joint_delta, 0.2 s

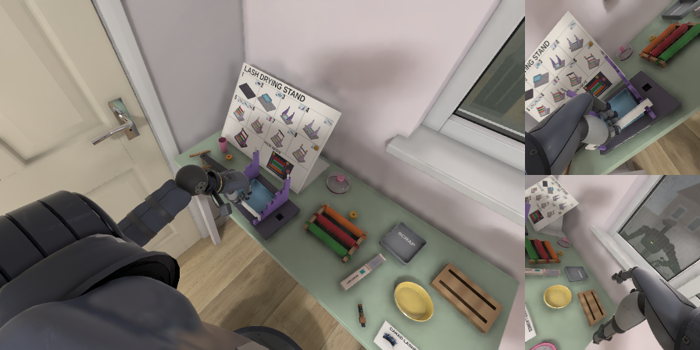R joints -51 53 36 138 58 -37 2, 378 -329 228, 32 12 -94, 88 32 34, 96, tips 15 -12 123, 24 105 125, 7 107 126, -10 40 65, -21 39 60. L joints -18 32 7 117 37 -58 -9, 421 320 69, 8 0 -100, -95 29 -7, 0, tips 16 -40 124, 24 -54 125, 7 -53 125, -10 -43 56, -22 -42 51. Torso joints 798. Base. Head 33 51. Camera 113 41 703, 52 34 -78, 54 -84 0

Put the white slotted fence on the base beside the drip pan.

R500500500500499500500500i500501500m500500500r500500500l501500500 L502508498495513504491500t500480492i498507497m498510495r500500500l501501500 B500500500 E499500
